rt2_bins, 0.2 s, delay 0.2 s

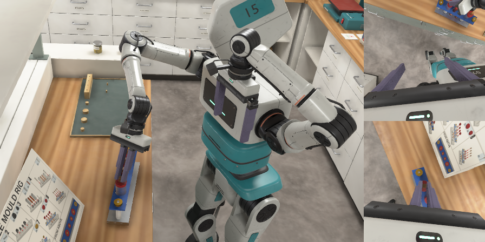R 513 5 156, 35 23 -91, 56 -83 1, 14. L 252 215 454, 0 0 -100, 0 -100 0, 128. Base. Camera 870 970 1169, -41 -69 -60, -88 47 7

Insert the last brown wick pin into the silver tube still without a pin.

0 128 128 128 128 128 129 255 128 128 128 128 128 128 0 128 128 128
